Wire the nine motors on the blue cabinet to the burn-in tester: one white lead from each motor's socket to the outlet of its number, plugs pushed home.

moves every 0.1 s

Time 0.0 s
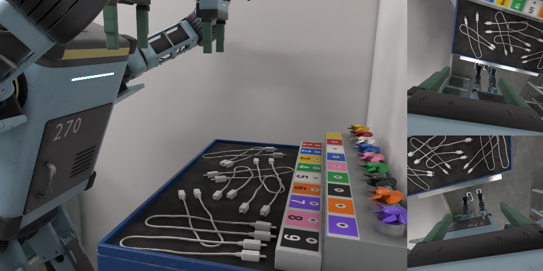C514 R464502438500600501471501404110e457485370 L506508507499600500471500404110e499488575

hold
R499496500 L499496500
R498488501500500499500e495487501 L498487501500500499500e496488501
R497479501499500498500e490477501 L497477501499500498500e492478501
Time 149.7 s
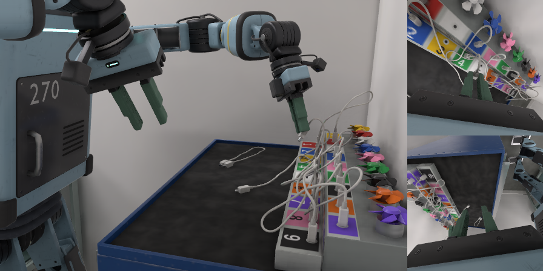C514 R481529391533586539406528519030e408493317 L555548455527591468503466406011e499494537

L539484531515514466500
L537487530517513467500
L529503524514510474500
L521519517511506482500
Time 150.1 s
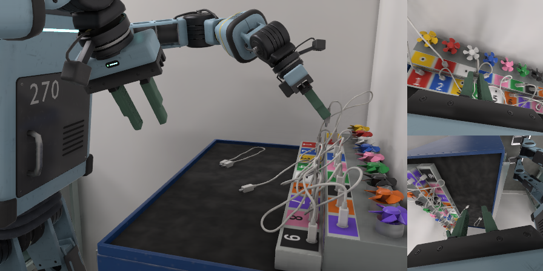C514 R481528391533586539406528519030e408493317 L571544467561576477473493404011e497492545

L512527509506503490500
L504523503
L500514501
hold
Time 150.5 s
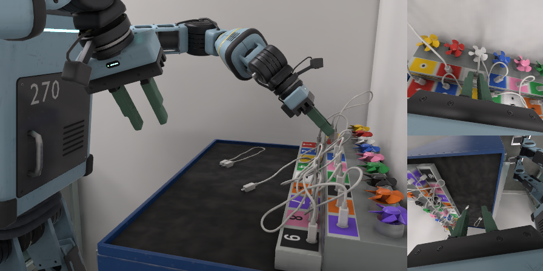C514 R481529391533586539406528519030e408493317 L574553469567571479470500405011e497497545

hold
L500501499
hold
hold
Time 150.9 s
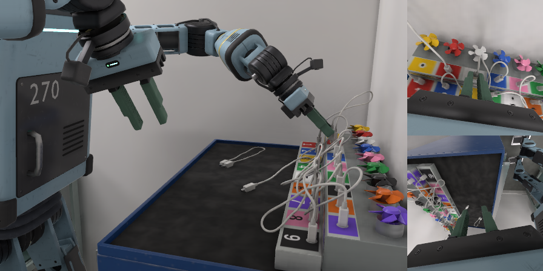C514 R481529391533586539406528519030e408493317 L574553469567571479470500405011e497497545

hold
hold
hold
hold
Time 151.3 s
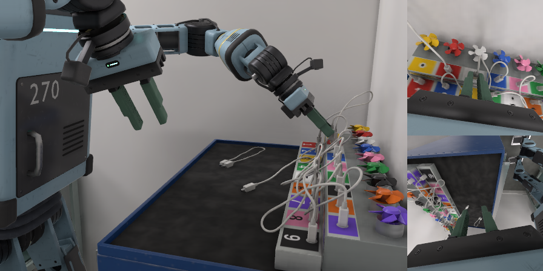C514 R481529391533586539406528519030e408493317 L574553469567571479470500405011e497497545

hold
L504502499
L507504498500499500500
L507504498
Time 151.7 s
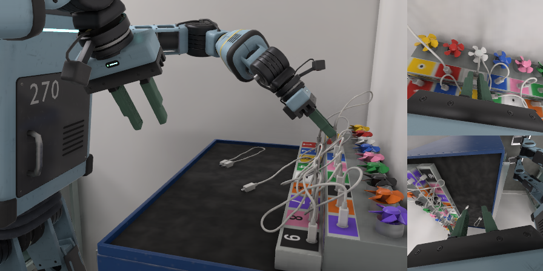C514 R481529391533586539406528519030e408493317 L576554469567571480471500404011e498498543

L504504498
L502505500
L500507500
L500509500
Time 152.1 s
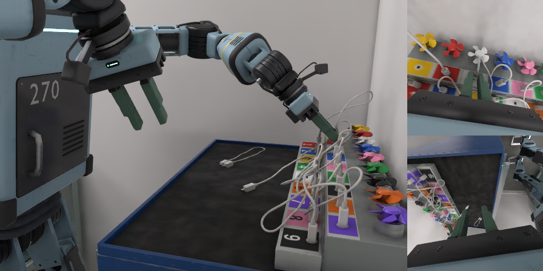C514 R481529391533586539406528519030e408493317 L577556468567571480471500404011e498499542

L500510500
L501510500
L501511500e501501497
hold
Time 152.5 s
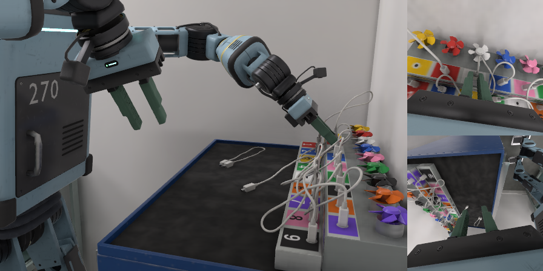C514 R481529391533586539406528519030e408493317 L576559468568570480471500404011e498500542

hold
L501506500
L501506500501500501500
hold
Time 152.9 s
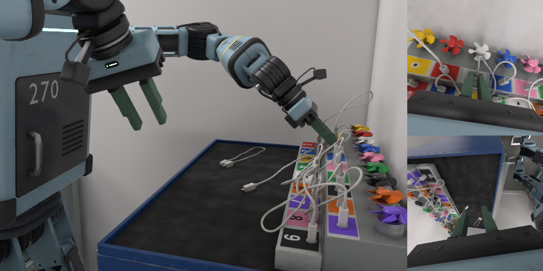C514 R481529391533586539406528519030e408493317 L576559468568570480471500404011e498500542

hold
hold
hold
L501503500
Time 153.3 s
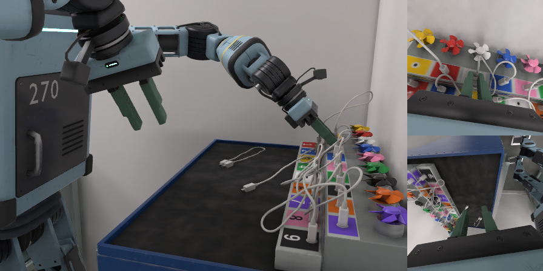C514 R481529391533586539406528519030e408493317 L576559468568571480471501404011e498500542

L501500500
L501499500
hold
hold
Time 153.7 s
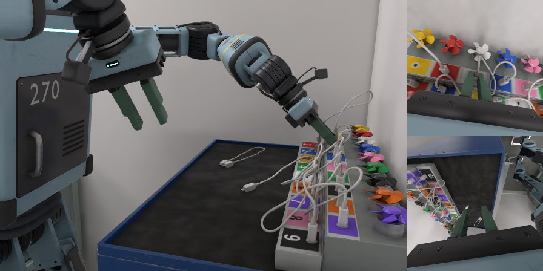C514 R481529391533586539406528519030e408493317 L577559468567572480471501404011e498499542

hold
hold
hold
L500499500500500500514
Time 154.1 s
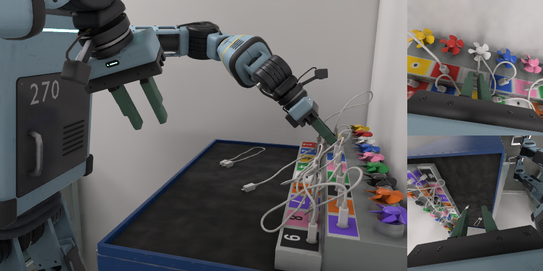C514 R481528391533586539406528519030e408493317 L577559468567572480471501404011e498499541

L500499500500500500507
L498500501
L491493503
L483482505
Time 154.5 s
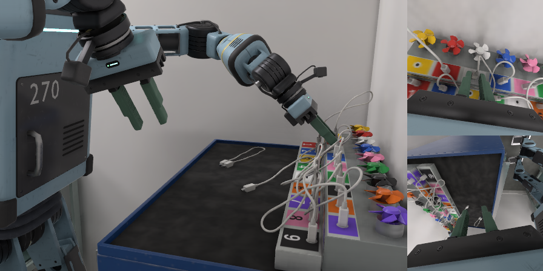C514 R481529391533586539406528519030e408493317 L575557469567572480471501404018e498498543

L476469506
L472464505499499503512
L469476494493496515500
L466495483487492528500
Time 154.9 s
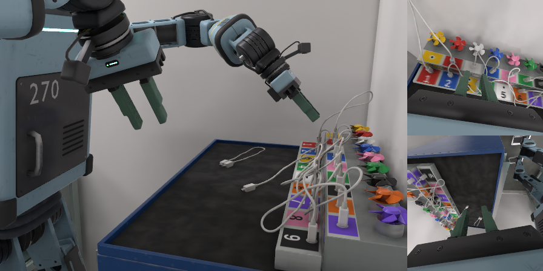C514 R481528391533586539406528518030e408493317 L563544470561576479474494404030e495491550

L465508475485488536500
L465514473486487539500
L464515472488486541500
L464514473490485541500
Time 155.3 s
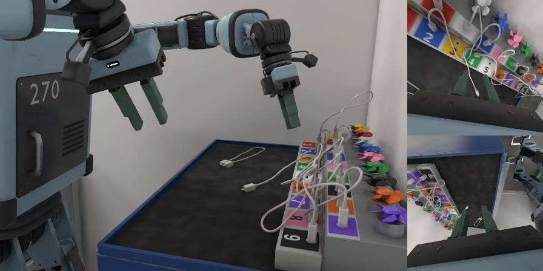C514 R481529391533586539406528519030e408493317 L548548459516594470505468405030e498494542

L465513474493485540500
L465512474496486541500
L465511474498487541500
L467513475500488539500
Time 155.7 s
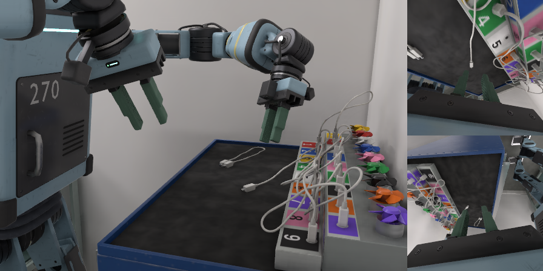C514 R481529391533586539406528519030e408493317 L532553448467586462544478413030e501503528

L473519480501490533500
L481525485502493524500
L490526492501497513500
L496523498
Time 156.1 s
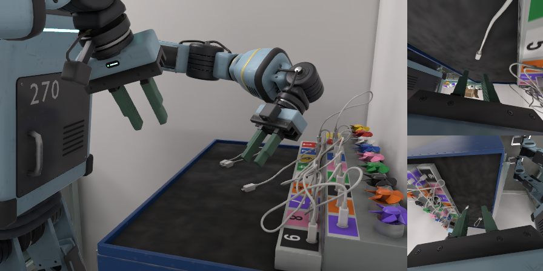C514 R481529391533586539406528519030e408493317 L523562441442571459557499418030e500514517

L499514500500500500500
hold
hold
hold
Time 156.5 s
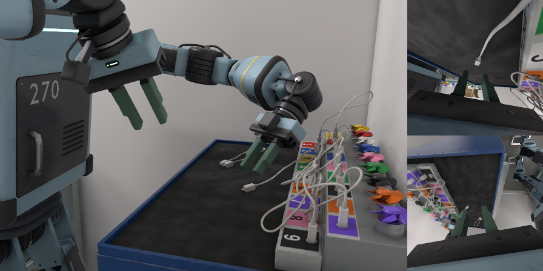C514 R481529391533586539406528519030e408493317 L523566441441570459557500418030e500516516

L502511501501500500496
L502522500502500500500
L500524499
L500517500
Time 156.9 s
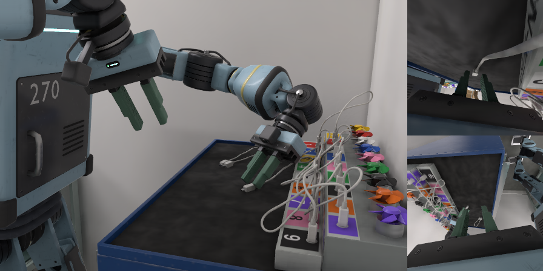C514 R481529391533586539406528519030e408493317 L523574441441570460557501418026e499519513

L500510501
hold
L500502500
L500502500500500500474
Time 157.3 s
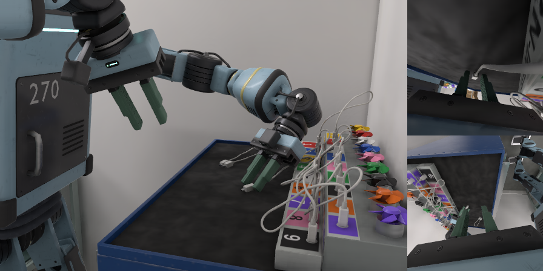C514 R481529391533586539406528519030e408493317 L523576441441570460557501418026e499520512

hold
L500502501501500500500
L499502500
hold
hold
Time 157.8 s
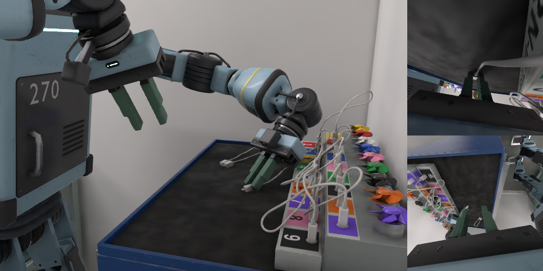C514 R481529391533586539406528519030e408493317 L524576441442570460557501418011e499520512

L500487502500501498500e503488507
L502473503500502494500
L511468504498505480500
L517475505497510466500
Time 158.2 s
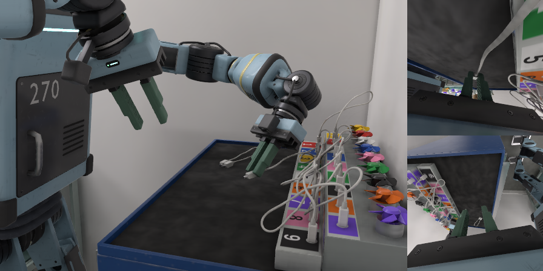C514 R481528391533586539406528519030e408493317 L526567442451578461554492416011e500512519

L522480505499514458500
L524485504501516455500
L524488503504517455500
L524489504507517455500
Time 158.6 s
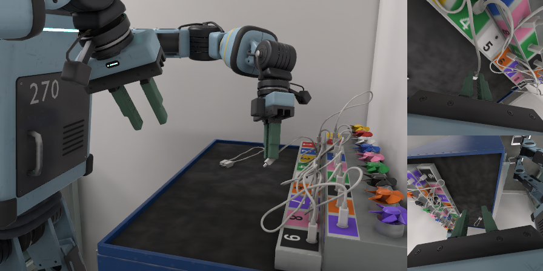C514 R481529391533586539406528519030e408493317 L535561444494594466523468408011e500499531

L524492504510516457500
L523494504512515458500
L525497502514513461500
L526499499515511464500e501493483
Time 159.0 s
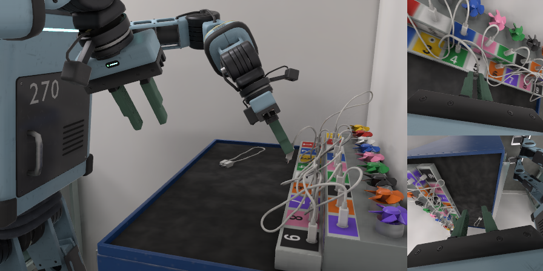C514 R481529391533586539406528519030e408493317 L546558445552582476478486404011e500491531

L524505494511507476500e502500480
L520510490505503490500
L512510493
hold
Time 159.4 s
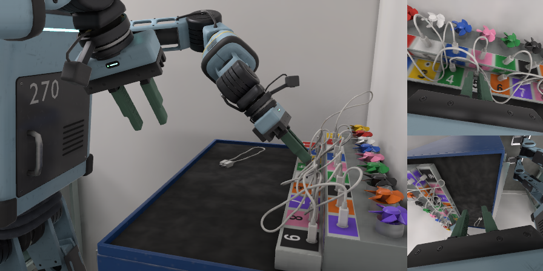C514 R481529391533586539406528519030e408493317 L554561442567571479470501405011e500493524

hold
hold
L505502495500499500500
L509504491
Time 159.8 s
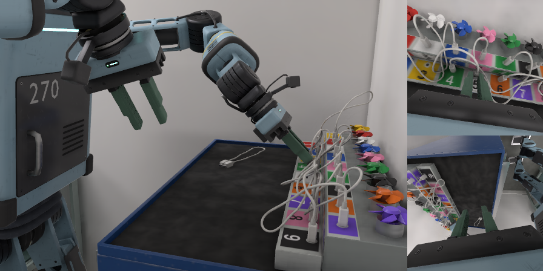C514 R481528391533586539406528518030e408492317 L555561442567571480470501404011e500493523

L508505491
L505504495
L502505498
L500507500
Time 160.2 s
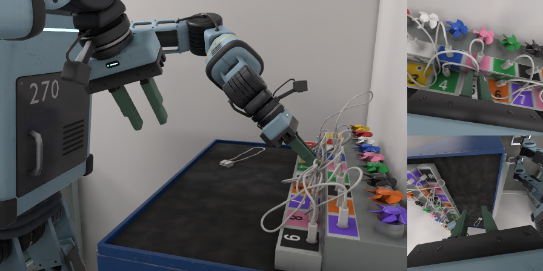C514 R481529391533586539406528519030e408492317 L557563439567571480471501404011e501495519

L500509500
L501509500
L501510500
L501512501
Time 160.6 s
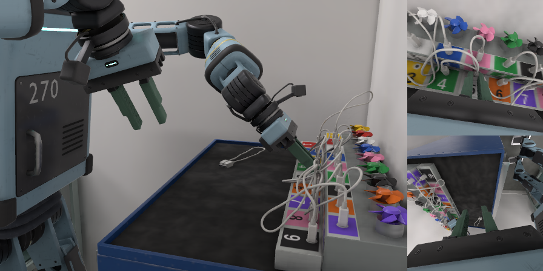C514 R481528391533586539406528519030e408492317 L557565439568571480471501404011e501497519

hold
hold
hold
L501503501
L501500501
